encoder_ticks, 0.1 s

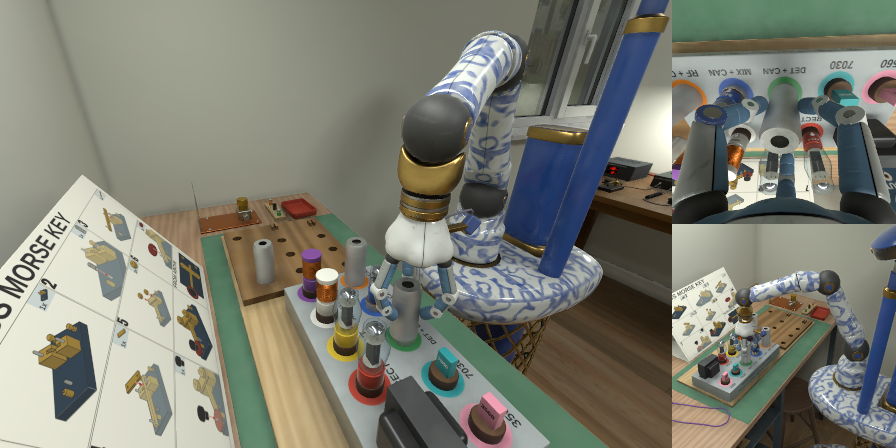R joints -29 22 4 88 -2 71 -27, 462 248 132, -1 -1 -100, 49 87 -1, 42, tips 0 -29 146, 22 13 145, -24 20 146. Torso joints 576. Base. Camera 704 531 434, -36 -83 -44, -92 39 1
1720,2296,2093,3051,2027,2854,1737,42,0,-29,146,22,13,145,-24,20,146,576,0,0,2048

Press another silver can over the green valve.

1721,2290,2094,3013,2027,2898,1735,42,0,-29,146,23,13,146,-25,17,146,576,0,0,2048
